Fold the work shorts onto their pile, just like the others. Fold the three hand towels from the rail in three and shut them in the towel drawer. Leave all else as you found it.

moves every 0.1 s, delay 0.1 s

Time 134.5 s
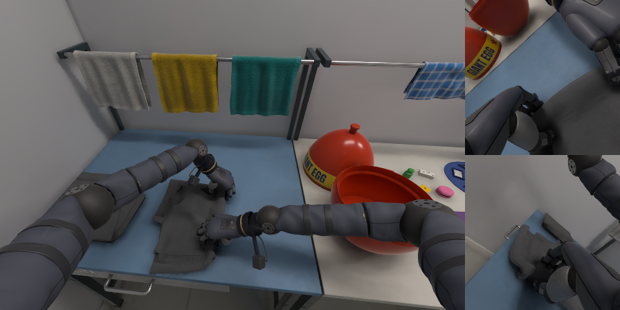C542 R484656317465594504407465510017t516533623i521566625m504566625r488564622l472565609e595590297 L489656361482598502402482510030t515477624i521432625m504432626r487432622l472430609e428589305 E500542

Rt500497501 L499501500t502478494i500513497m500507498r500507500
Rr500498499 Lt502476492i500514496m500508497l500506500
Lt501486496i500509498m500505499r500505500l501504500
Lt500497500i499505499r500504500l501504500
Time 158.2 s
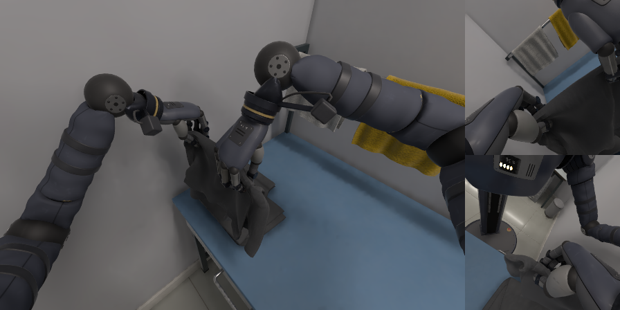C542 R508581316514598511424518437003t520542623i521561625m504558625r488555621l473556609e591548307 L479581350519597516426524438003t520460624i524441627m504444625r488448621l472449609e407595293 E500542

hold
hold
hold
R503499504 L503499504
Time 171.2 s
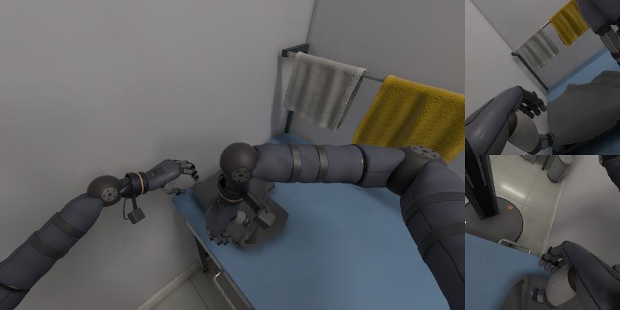C542 R504619308539590518418543462040t515520625i521574626m504574626r488574622l473576609e582567310 L467622348541585534435553446039t515480624i521426625m504426625r487426622l472424609e387610256 E500542

R500477499e501478500 L501477499e499478500
R500474499e501477500 L501474499e499478501
R500476500e501478500 L500476500e499478501
R500479501e501479500 L500479500e500479500
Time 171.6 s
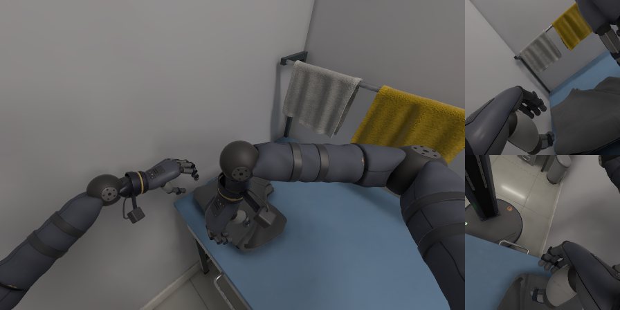C542 R504618308539590518418543462040t515520625i521574626m504574626r488574622l473576609e582567310 L467621348541585534435553446039t515480624i521426625m504426625r487426622l472424609e387609256 E500542

R500480500e501480500 L500480500e500480499
R500482500e501481500 L500482500e501480499
R500488500e501484499 L500488500e501483498
R500495500
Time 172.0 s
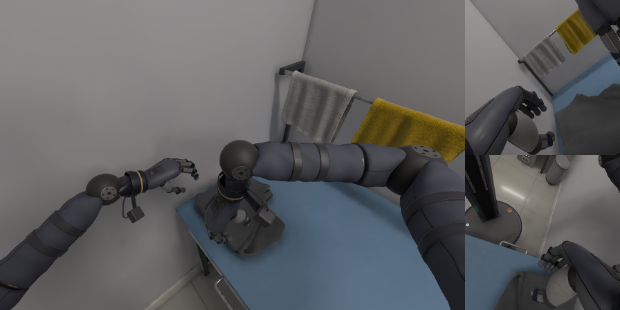C542 R504618308539590518418543462040t515520625i521574626m504574626r488574622l473576609e582567310 L467621348541585534435553446039t515480624i521426625m504426625r487426622l472424609e387609256 E500542

hold
R500500500 L500500500
hold
hold
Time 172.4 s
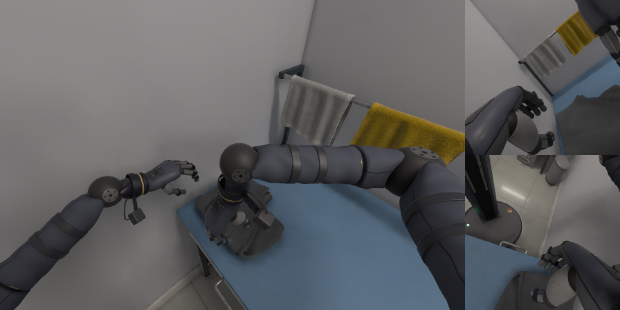C542 R504620308539590518418543462040t515520625i521574626m504574626r488574622l473576609e582568310 L467623348541585534435553446039t515480624i521426625m504426625r487426622l472424609e387610255 E500542

R503497501500503502500t500499500i500501500m500501500r500501500l500501500
R506495503499505504500t500498500i500502500m500502500r500502500l500503500
R509494505499507505500
R511492507500509506500t500497500i500502500m500502500r500503500l500503500
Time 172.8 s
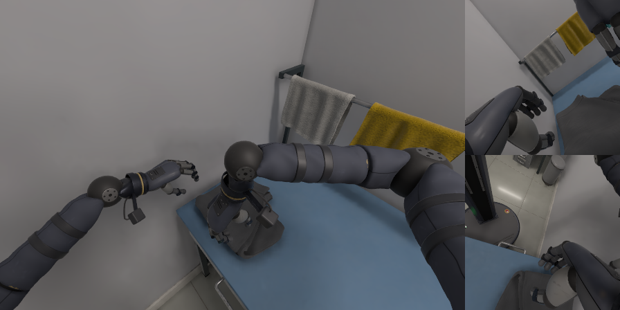C542 R505619309537591516416540465041t515519625i521575626m504575626r488575622l473577609e585568309 L467622348541585534435553446039t515480624i521426625m504426625r487426622l472424609e387610255 E500542

R514491508500511507500
R516490509499512508500t501497500i500503500m500503500r500503500l500503500
R517490510499514509500t501497500
R518491511499515509500t500497500i500503500m500503500r500503500l500502500
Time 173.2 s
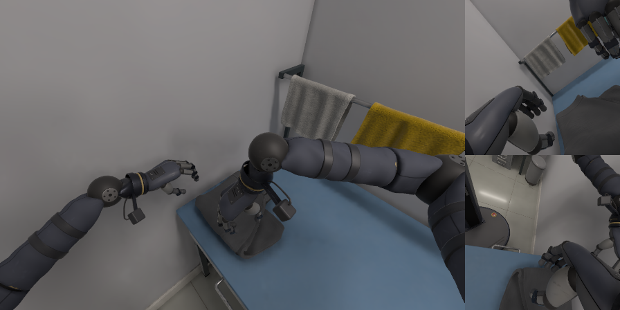C542 R509616312530595511408532477046t514517625i521577626m504577626r488578622l473580610e596568304 L467622348541585534435553446039t515480624i521426625m504426625r487426622l472424609e387609255 E500542

R520492510499515509500t500497500i500502500r500503500l500502500
R520492511499514510500t500497500i500503500m500503500r500503500l500503500
R521494511499514510500r500503500
R521495511499515509500t500497500i500503500m500503500r500503500l500503500
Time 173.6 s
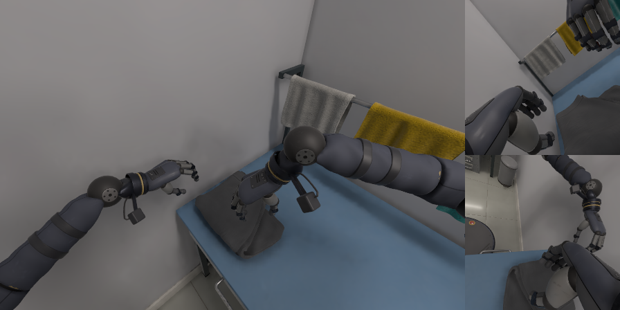C542 R518611317516599504401516501053t515513625i521581626m504581626r488581622l473584610e609569295 L467622348541585534435553446039t515480624i521426625m504426625r487426622l472424609e387609255 E500542

R521497511499515509500
R521498511500515509500t500497500i500503500m500503500r500503500l500503500
R522500510501515508500
R522500510503516507500t500497500i500503500m500503500r500503500l500502500
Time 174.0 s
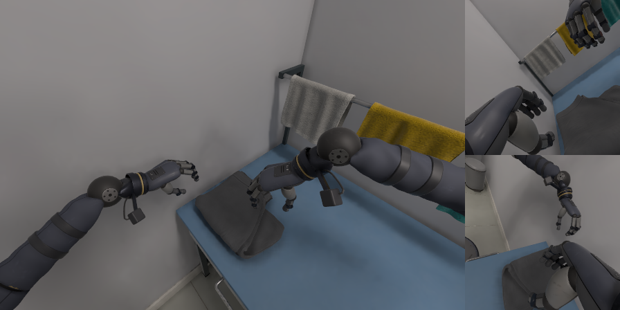C542 R527610321502600500403502523059t515510625i521584626m504584626r487585622l472587610e621571283 L467622348541585534435553446039t515480624i521426625m504426625r487426622l472424609e387609255 E500542

R522501511504516505500
R522501511505516505500t500497500i500503500m500503500r500503500l500502499
R522502511505516505500
R523504510504517504500t500497500i500503500m500503500r500503500l500504499
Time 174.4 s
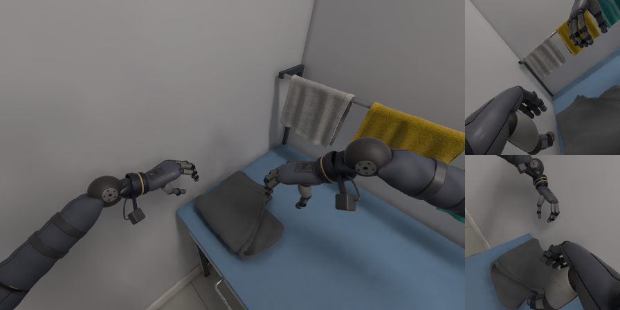C542 R536610327494600507412491546065t515507625i521587626m504587626r487588622l473588610e629570272 L467622348541585534435553446039t515480624i521426625m504426625r487426622l472424609e387610255 E500542

R523505511504517504500
R523504511505516505500t500497500i500503500m500503500r500502500l499505498
R524505511505516505500
R525506511505517504500t500497500i500502500m500502500r500502500l499504499
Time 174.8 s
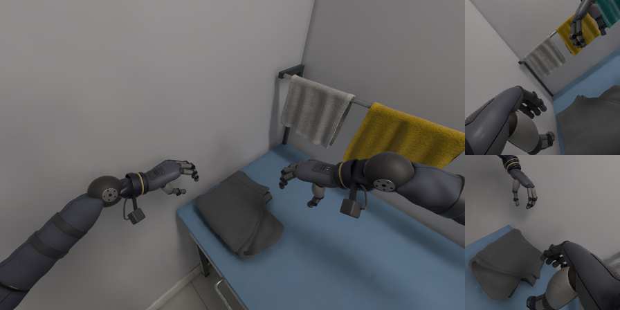C542 R547612332489598515427482566071t515504625i521590626m504590626r487590622l473590609e634569261 L467622348541585534435553446039t515480624i521426625m504426625r487426622l472424609e387610255 E500542

R525507511505516504500
R524509511505516505500t500497500i500502500m500502500r500503500l500505498
R524509511504516505500r500502500l500502499
R523509511504515504500i500502500m500502500r500502500
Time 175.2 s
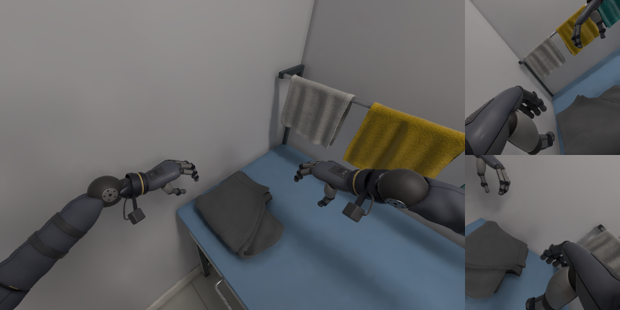C542 R557615337487596526447472580076t515501625i521592626m504592626r487593622l472594607e637568253 L467622348541585534435553446039t515480624i521426625m504426625r487426622l472424609e387610255 E500542

R520509509504513503500l500501500
R516507507503510503500t500499500m500501500
R514506506502508502500
R511505505502507502500
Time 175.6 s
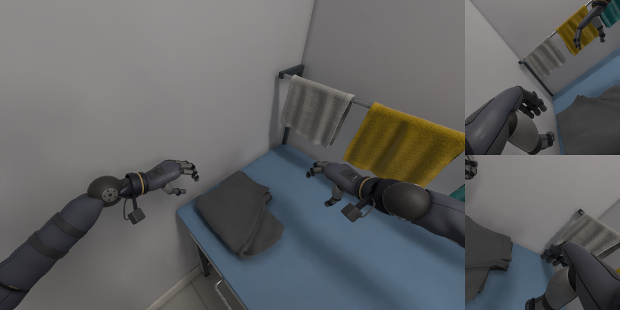C542 R566619342487594533466465587079t515500625i521594626m504594626r487594622l472596607e637569249 L467622348541585534435553446039t515480624i521426625m504426625r487426622l472424609e387610255 E500542

hold
R501501501
hold
hold
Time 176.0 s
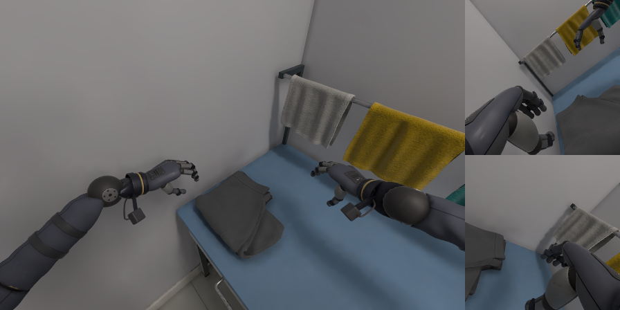C542 R569620343488593535472462588080t515499625i521594626m504594626r487594622l473595607e638569248 L467622348541585534435553446039t515480624i521426625m504426625r487426622l472424609e387610255 E500542

hold
B501500494
B504500483
B506500470
R502500500 L502500501 B509500459
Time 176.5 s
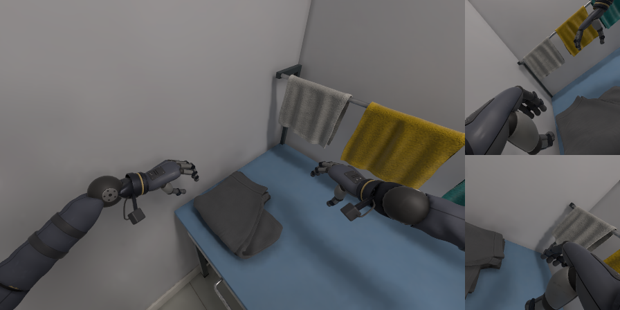C542 R569620343488593536472463588080t515499625i521594626m504594626r487594622l473595607e638569248 L467622348541585534435553446039t515480624i521426625m504426625r487426622l472424609e388610256 E500542

L502500501 B511499449
R502500500500501500500 B513499440
L501500500 B514499434
L501500500 B515499429
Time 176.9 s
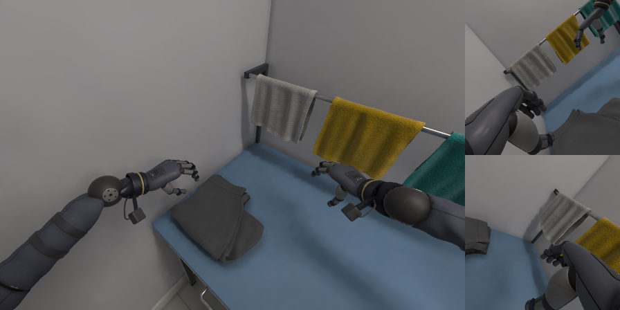C542 R570620343488593535472463588080t515499625i521594626m504594626r487594622l473595607e639569245 L468622348541585534435553446039t515480624i521426625m504426625r487426622l472424609e389610259 E500542

B516499425
B516499423
B516499424
R501500499 B516499426
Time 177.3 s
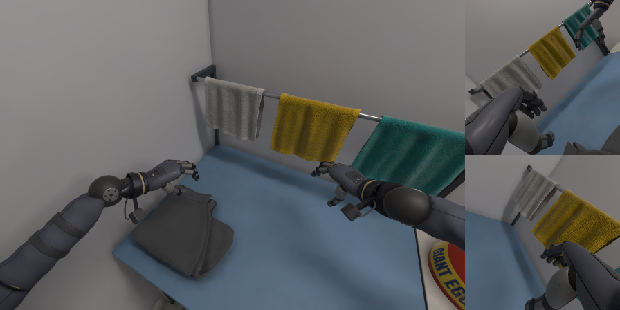C542 R570620343488593536472463589080t515499625i521594626m504594626r487594622l473595607e639569244 L468622348541585534435553446039t515480624i521426625m504426625r487426622l472424609e389610260 E500542

B515499431
B513499437
R499500500 B511499445
B510499454
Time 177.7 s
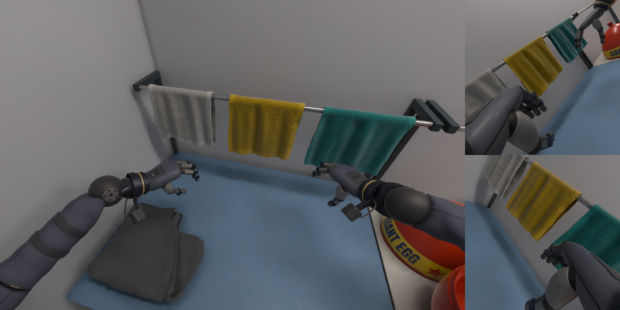C542 R570620343488593535472463589080t515499625i521594626m504594626r487594622l473595607e638569247 L468622348541585534435553446039t515480624i521426625m504426625r487426622l472424609e387610255 E500542

B508499465
B505499477
R498499500 L498500499 B502500489
hold
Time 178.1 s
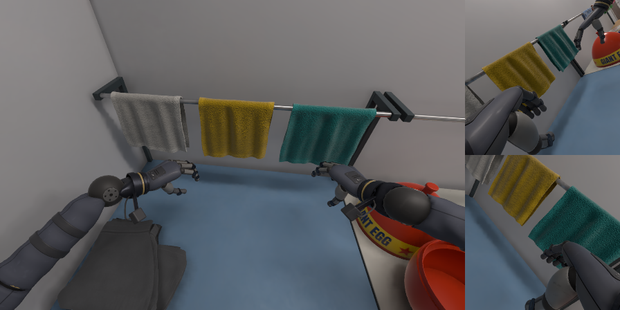C542 R570620343488593536472463589080t515499625i521594626m504594626r487594622l473595607e638569247 L468622348541585534435553446039t515480624i521426625m504426625r487426622l472424609e387610256 E500542

R498499499
R499500500500499500500
hold
hold
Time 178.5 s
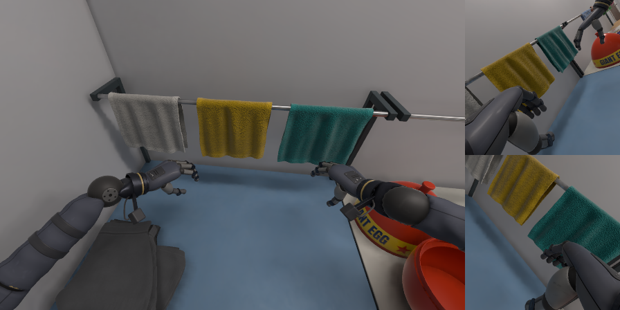C542 R569620343488593536472463588080t515499625i521594626m504594626r487594622l473595607e638569248 L468622348541585534435553446039t515480624i521426625m504426625r487426622l472424609e387610256 E500542

hold
hold
R493499501503500499500i500501500m500501500r500501500 L501500500501497500500t500502500i500498500m500499500r500498500l500498500
R485499502506500499500l500502499 L502499501503494500500t500504500i500496500m500496500r500496500l500496500
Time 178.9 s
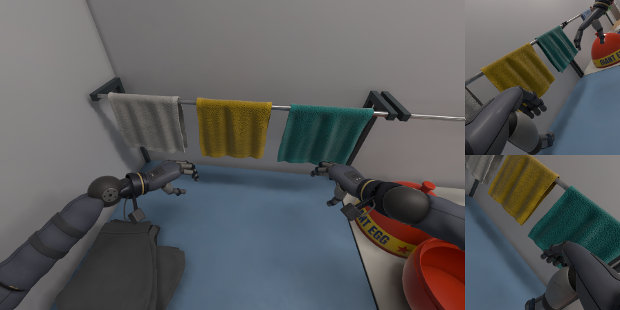C542 R569620343488593535472463588080t515499625i521594626m504594626r487594622l473595607e637569248 L467622348541585534435553446039t515480624i521426625m504426625r487426622l472424609e387610255 E500542

R478500503508500498500 L503499502505492500500
R473499504510501498500t500499500i499501500m500501500r500501500 L504499502506490500500t500504500i500496500m500496500r500496500l500496500
R467499505512501497500 L505498503507488500500t500504500i500497500m500497500r500496500l500496500
R464500506514500497500t500499500i500501500m500501500r500501500l499503499 L506498504508486500500t500504500i500496500m500497500l500496500
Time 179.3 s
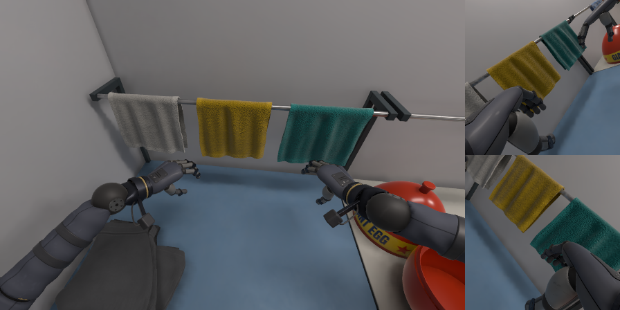C542 R560620345490588546471453584081t515499625i521595626m504595626r487595622l473594607e635577252 L469622349536582544441557442047t515484624i521422625m504422625r487422622l472420609e391614252 E500542

R465500506515500497500 L506499505509485501500t500505500i500496500m500496500r500496500l500496500
R469500506515501496500 L505499505509484501500
R472500506515501496500e477532512 L505499505509484501500t501505500i500496500m500495500r500496500l501498500
R474501506515501497500e478529508 L506499506509485501500l501498500
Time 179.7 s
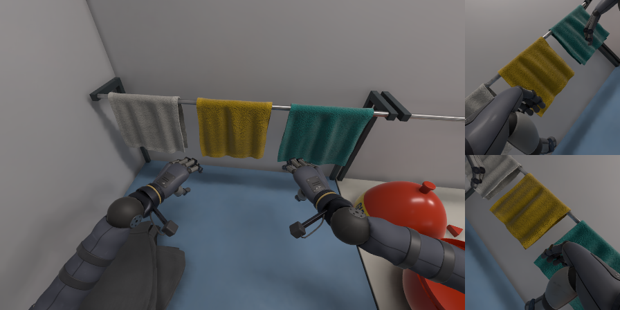C542 R546619348495577564469438572083t515498625i521596626m504595626r487596622l472597606e626594259 L471621351525576561455564438056t514489624i521417625m504418625r487417622l472414610e408628245 E500542

R477501506516500499500e479528503 L506499507509486500500t500504500i500496500m501496500r500496500l501497500
R480502506516499501500 L505500507510488500500l500497499e545513485
R482501507516499501500 L505501507513494500500t500504500i500496500m500496500r500496500l500497499e526506487
R482501508515499501500 L505500508516499499500m500497500e511502490
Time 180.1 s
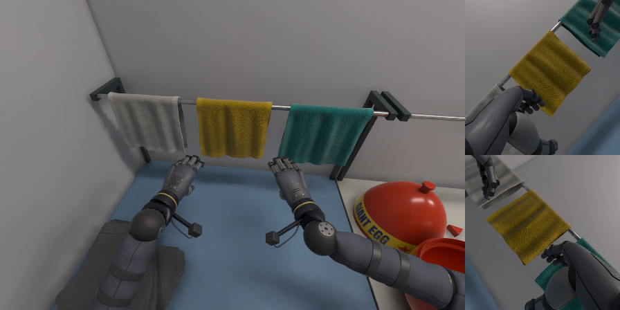C542 R535619352497559580468423556083t515498625i521596626m504596626r487596622l472597606e616606261 L472620355510566574468573440065t515493624i521413625m504413625r487413622l473411609e430637237 E500542

R481502508515499502500 L503501508518501498500t500504500i500496500m500496500r500496500l499495498e506501494
R482502508516499502500 L504502508518502498500e506502498
R485501509516499501500 L504502509517502498500t500503500i500497500m500497500r500497500l499495498
R487502509515499501500 L505501510517502498500r500497500l499495498
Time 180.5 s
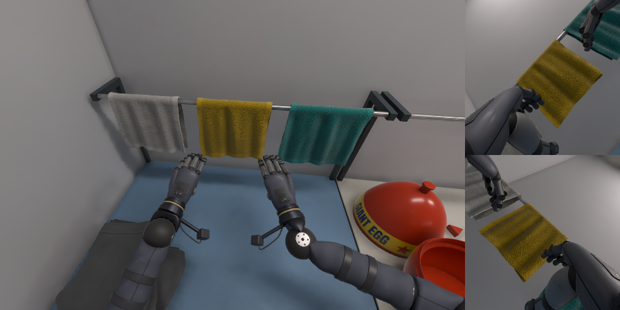C542 R527619356494539592469412536083t515498625i521596626m504596626r487596622l472597606e607615261 L475620359512545589470587460073t515497624i521409625m504409625r487409622l473411609e434637234 E500542

R487502509515499501500 L505501511517502498500t500503500i500497500m500497500l499494498e508499511
R488501510516499502500 L505501511517502498500r500498500l499494498e506499516
R490501511516499502500 L503501512518502498500t500503500i500498500m500498500r500498500e508499520
R492502510515499501500 L504501512517502498500i500498500m500498500r500498500l500497499
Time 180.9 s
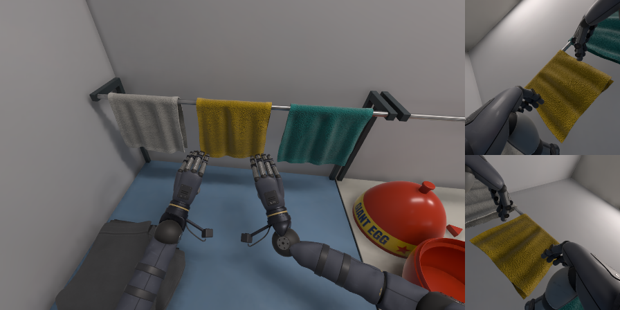C542 R521619360492516598471405513083t515498625i521596626m504596626r487596622l472597606e598619265 L477619364516520597472595485079t515500624i521406625m504406625r487406622l472406607e438638239 E500542

R495502509513499501500 L505501511515502498500
R497502508511499501500 L504501509513502499500t500501500r500499500
R498501506509499501500 L503500508510501499500m500499500
R499500504506499501500 L502500506507501499500
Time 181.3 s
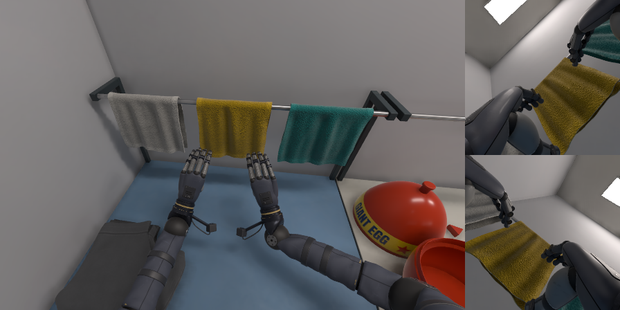C542 R519619364491496599473404493083t515498625i521596626m504596626r487596622l472597606e591620271 L479619369519496598474596509083t515502624i521404625m504404625r487404622l472404607e442636248 E500542

R500500502503500500500 L501500503
L501500501501500500500
R500500500 L500500499
hold
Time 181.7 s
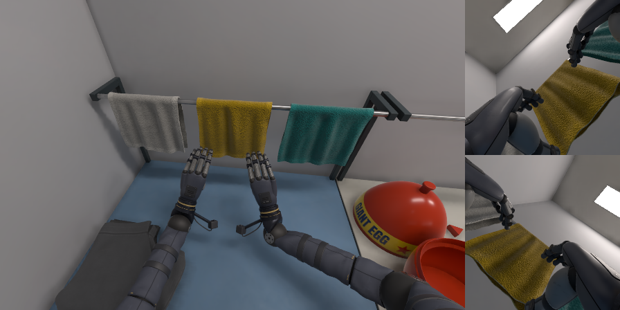C542 R519619365490489599473404487083t515498625i521596626m504596626r487596622l472597606e589620273 L479619370519490598475596515084t515503624i521404625m504404625r487404622l472404607e443635253 E500542

hold
hold
R500500502501500500500 L500501502501500500500
R501500503 L501502504
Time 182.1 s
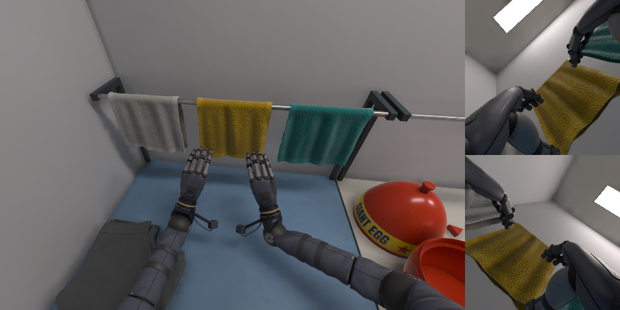C542 R519619365490490599473404487083t515498625i521596626m504596626r487596622l472597606e589620273 L479619370519490598475596515084t515503624i521404625m504404625r487404622l472404607e443636253 E500542

R501499505502500500500 L501502506502500500500
R501499506503500501500 L501503507503500499500
R501500508503500501500 L501504509503500499500
R501500509503500500500 L501504510503500499500
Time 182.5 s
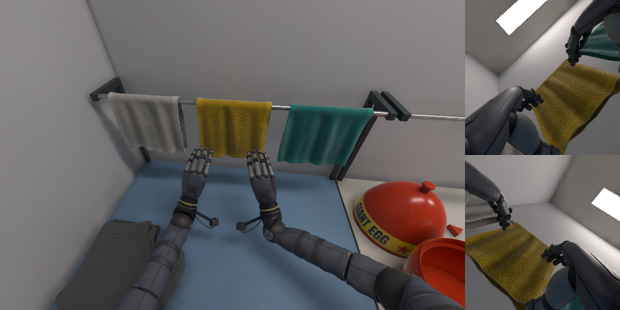C542 R519618367490486599474405484083t515498625i521596626m504596626r487596622l472597606e587620275 L480620373519486597475595518084t515503624i521404625m504404625r487404622l472404607e444634256 E500542

R501500510504500500500 L501503510504500499500
R501500510504500500500 L501503511504500500500
R501500510503500500500 L502502512503500500500
R501500511503500501500 L502500512502500499500
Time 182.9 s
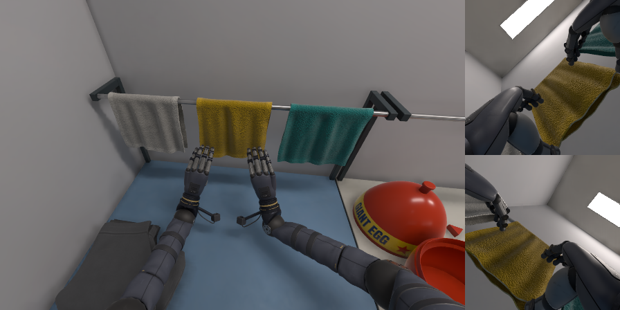C542 R519618372490480598474406478083t515498625i521596626m504596626r487596622l472597606e583619279 L480622378519480596476594524084t515503624i521404625m504404625r487404622l472404607e446632264 E500542

R501500512 L502500513502500499500
R500500512502500500500 L502500514502500500500
R501500513502500500500 L503500514502500500500
R500500512502500500500 L503500513e501485523
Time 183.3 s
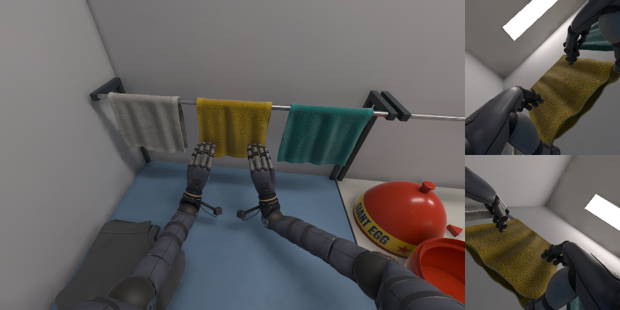C542 R520618378490476597475407475083t515498625i521596626m504596626r487596622l472597606e578618283 L481621384519476595477593528084t515503624i521404625m504404625r487404622l472404607e449627273 E500542

R500499509 L502499510501500500500e499487520
R500499505501500500500 L500499506502500500500e500489515
R500497502501500500500 L500497503e499496507
R500494500 L500494501e497502499
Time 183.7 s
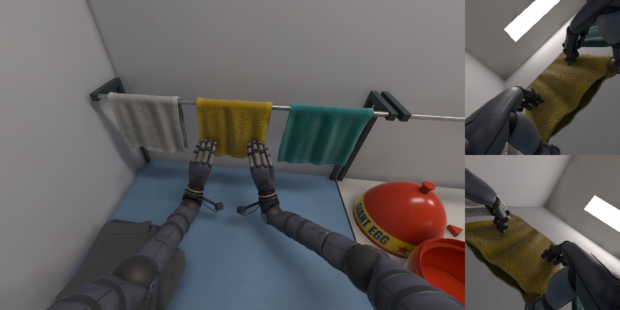C542 R520618381490474596475407473083t515498625i521596626m504596626r487596622l472597606e574616285 L482621388519474595478593530084t515503624i521404625m504404625r487404622l472404607e449621282 E500542

R500493500 L500493499e496504495
R500493499 L500493498e496504494
R500493497 L500493498
R500494496 L499494496
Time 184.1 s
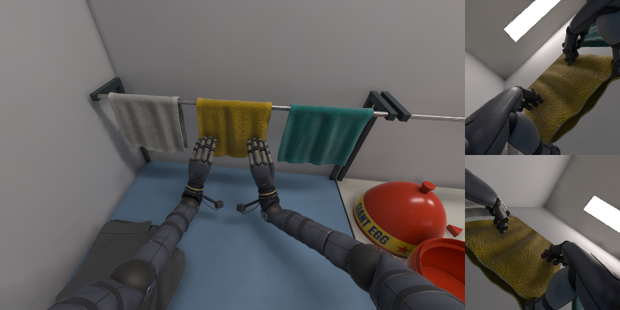C542 R520616381490474596475407472083t515498625i521596626m504596626r487596622l472597606e575616286 L482619388519474595478593530084t515503624i521404625m504404625r487404622l472404607e448622281 E500542

R500495495 L499495495
R500496495 L499496495
R500497495 L499497495
R500498496 L499498496
